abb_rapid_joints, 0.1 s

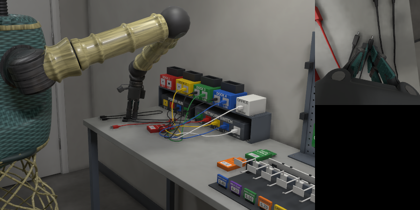R joints 109 17 56 106 -70 -55 -64, 633 82 822, -11 9 -99, 64 77 0, 11. Torso joints 600. Base. Camera -366 -1544 1413, 56 79 -27, 82 -58 0
MoveAbsJ [109.0,16.7,56.2,106.2,-69.7,-55.0,-64.3], vmax, fine, tool0;
g_MoveTo 10.9;
Set_torso [599.6];
Set_base [0.0,0.0,0.0];

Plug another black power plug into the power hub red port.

MoveAbsJ [110.0,17.0,56.4,106.6,-68.9,-55.3,-63.5], vmax, fine, tool0;
g_MoveTo 0.1;
Set_base [0.1,0.0,0.0];
